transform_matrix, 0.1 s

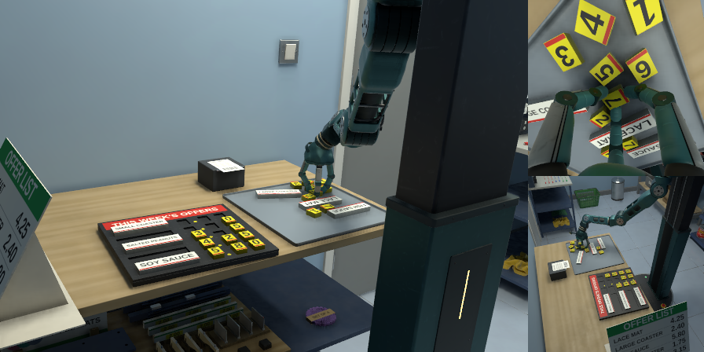R 552 -236 804, 0 0 -100, -91 -42 0, 29, tips 0 -23 152, 19 11 152, -20 11 152. Base. Camera -674 781 1377, 79 -52 -32, -54 -84 5
matrix: 0.423 -0.906 0.000 0.552 -0.906 -0.423 -0.001 -0.236 0.001 0.000 -1.000 0.804; gripper: 0.029; thumb: 0.000 -0.023 0.152; index: 0.019 0.011 0.152; middle: -0.020 0.011 0.152
base: 0.000 0.000 0.000

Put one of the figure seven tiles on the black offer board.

matrix: 0.423 -0.906 0.000 0.552 -0.906 -0.423 -0.001 -0.236 0.001 0.000 -1.000 0.807; gripper: 0.014; thumb: 0.000 -0.012 0.148; index: 0.008 0.005 0.146; middle: -0.006 0.003 0.146
